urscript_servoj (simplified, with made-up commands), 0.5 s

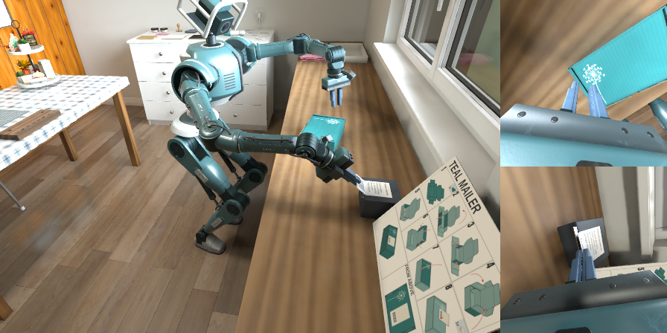R joints 67 49 -58 58 89 -46 -106, 702 -388 102, 72 29 -63, 63 9 77, 0. L joints 98 22 -91 76 90 -89 6, 562 98 148, 14 0 -99, -74 -67 -10, 20. Torso joints 277. Base. Camera 705 -1235 694, -32 76 -56, 93 37 -4
right: servoj([1.1693, 0.8592, -1.0095, 1.0206, 1.5538, -0.8034, -1.8541])
right: rq_move(255)
left: servoj([1.7057, 0.3890, -1.5825, 1.3286, 1.5706, -1.5574, 0.0986])
left: rq_move(210)
set_torso([0.277])
set_base([0.000, 0.000, 0.0000])

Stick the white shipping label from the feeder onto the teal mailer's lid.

right: servoj([1.1858, 0.8843, -1.0070, 1.0580, 1.5416, -0.8305, -1.8190])
right: rq_move(254)
left: servoj([1.7066, 0.3893, -1.5821, 1.3296, 1.5709, -1.5580, 0.0991])
set_base([0.000, 0.000, 0.0001])
